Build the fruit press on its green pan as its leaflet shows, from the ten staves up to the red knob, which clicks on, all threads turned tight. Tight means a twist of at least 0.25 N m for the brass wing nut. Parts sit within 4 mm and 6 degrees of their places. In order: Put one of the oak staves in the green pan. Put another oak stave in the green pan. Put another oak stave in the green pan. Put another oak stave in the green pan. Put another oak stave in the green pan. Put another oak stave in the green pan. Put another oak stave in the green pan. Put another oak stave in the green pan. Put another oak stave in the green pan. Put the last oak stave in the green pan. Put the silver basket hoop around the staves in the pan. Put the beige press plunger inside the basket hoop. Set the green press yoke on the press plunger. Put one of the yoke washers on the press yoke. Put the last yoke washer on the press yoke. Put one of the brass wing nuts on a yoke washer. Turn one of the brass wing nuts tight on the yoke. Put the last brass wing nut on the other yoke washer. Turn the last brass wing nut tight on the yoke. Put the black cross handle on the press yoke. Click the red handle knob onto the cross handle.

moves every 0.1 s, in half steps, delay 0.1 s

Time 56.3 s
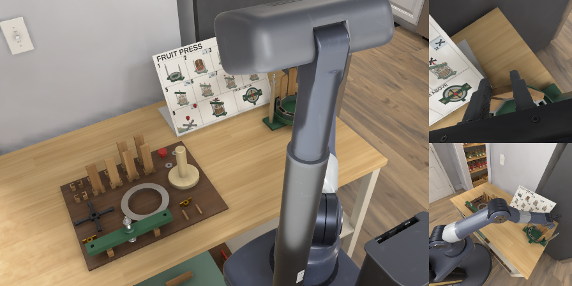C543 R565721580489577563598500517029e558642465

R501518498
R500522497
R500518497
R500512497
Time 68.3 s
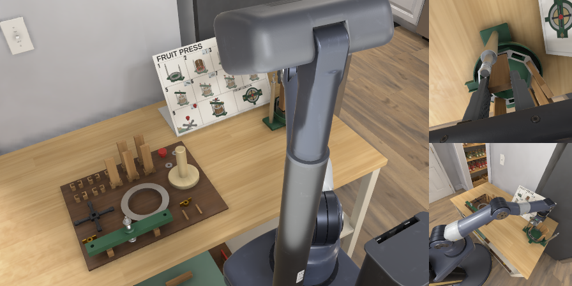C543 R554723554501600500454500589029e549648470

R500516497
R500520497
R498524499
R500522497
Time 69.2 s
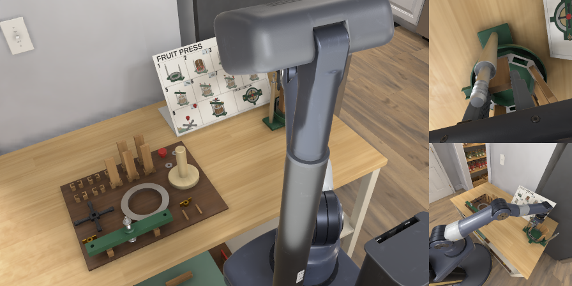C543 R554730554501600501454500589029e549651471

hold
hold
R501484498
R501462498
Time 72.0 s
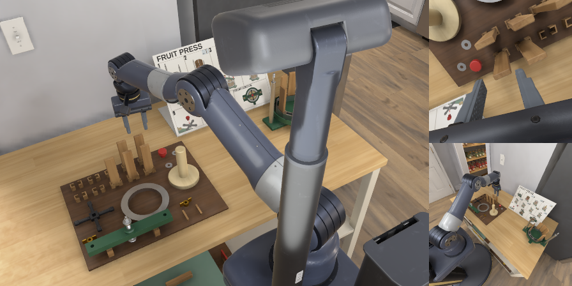C543 R429724501500600500406500466043e488644443

R458498482500482500500
R485498493
hold
R504498498
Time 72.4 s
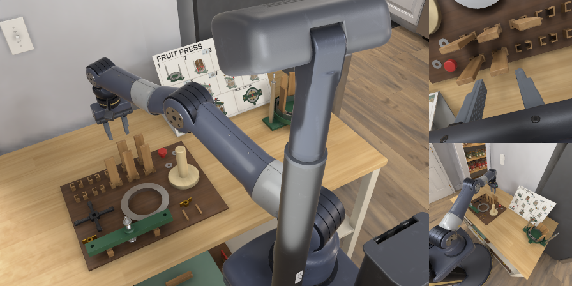C543 R418724497501600500412501453043e481653442

hold
hold
R503520500502502501500
R504542498502506501500
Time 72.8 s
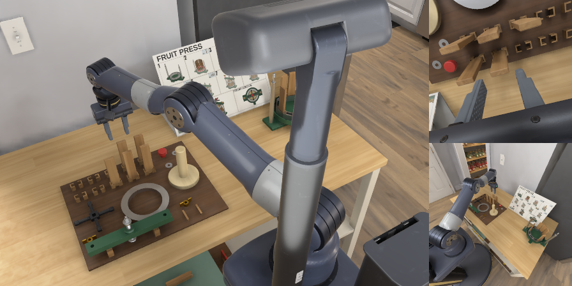C543 R418724497500600500412500453043e481652442

R504550498
R503544500
R503526500
hold
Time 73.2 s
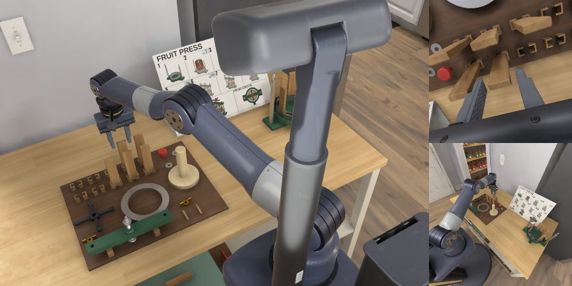C543 R418734497500600500411500455043e481655442

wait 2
R501498498
hold
R503498500
hold
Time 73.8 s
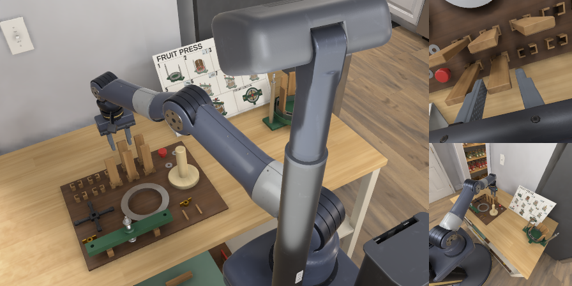C543 R418735497500600500411500455043e481655442

hold
hold
R503498500500500500475
hold
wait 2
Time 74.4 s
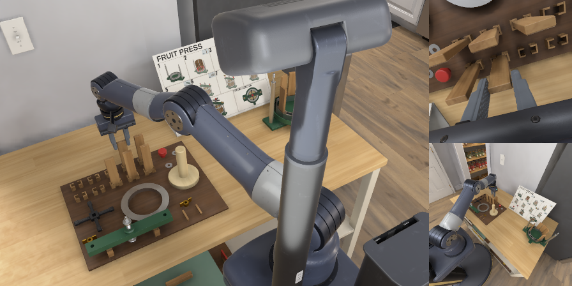C543 R418735497500600500411500455030e481655442

hold
hold
R503486500
R504464498
R512450497496502505500
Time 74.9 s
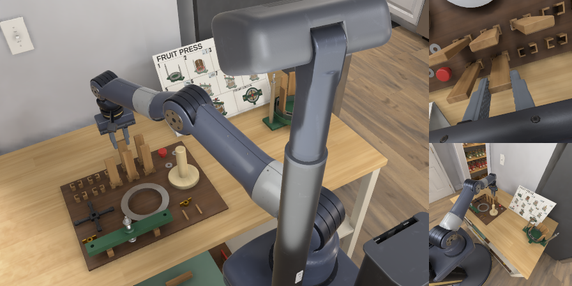C543 R418733497500600500411500455029e481655442

R528450494493508509500
R552456498491512515500
R582464503491516521500
R603470514492518519500
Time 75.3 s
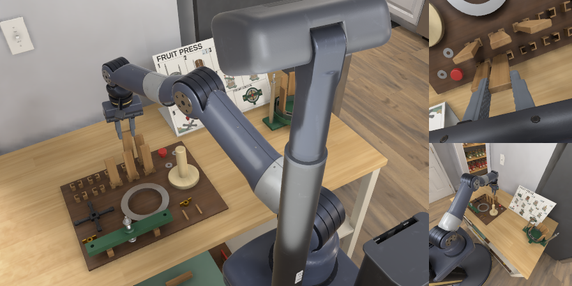C543 R426723497491600496408490462029e488642442

R616476527497516510500
R613486537502510501500
R614490546506508495500
R616492550509506492500
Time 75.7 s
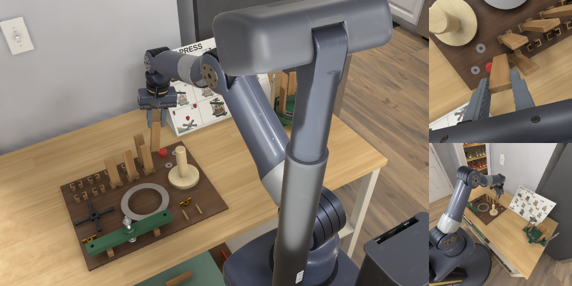C543 R450719504484599496406483472029e504627442

R615492551509504489500
R615494551507502488500
R617494551507502488500
R616494547506504489500
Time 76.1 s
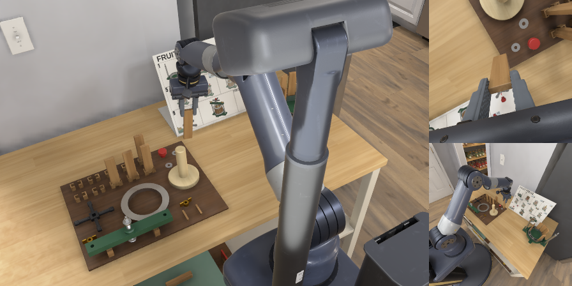C543 R475718515491600502404492474029e515623444

R616494543505504491500
R617496538502504494500
R619496537499504494500
R615496531498504496500
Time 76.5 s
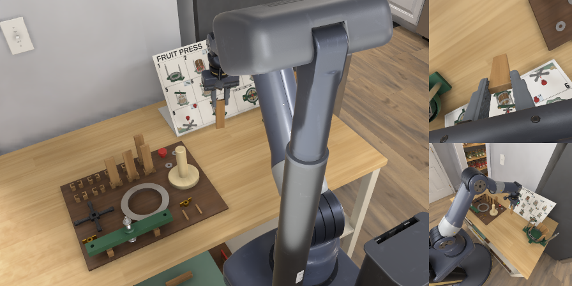C543 R501717525497600505403498476029e525621448

R618496531497504498500
R619494529496504499500
R617494528496504499500
R619494529497506500500
